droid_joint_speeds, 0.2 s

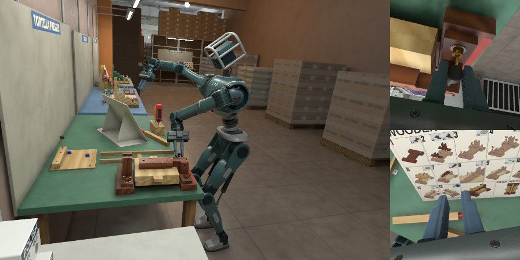R joints 121 52 -107 97 -78 62 12, 559 -212 1138, 48 30 -82, 53 -85 0, 18. L joints 102 54 -128 111 -117 95 -31, 413 404 895, 3 65 -76, -100 4 -1, 20. Torso joints 395. Base. Camera 719 1556 1387, -30 -91 -29, -95 29 8

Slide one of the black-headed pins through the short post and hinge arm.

[0.00, 0.00, 0.00, 0.00, 0.00, 0.00, 0.00, 0.84, 0.02, 0.07, -0.02, -0.04, -0.05, -0.04, -0.09, 0.90, 0.000, 0.000, 0.000, 0.00]
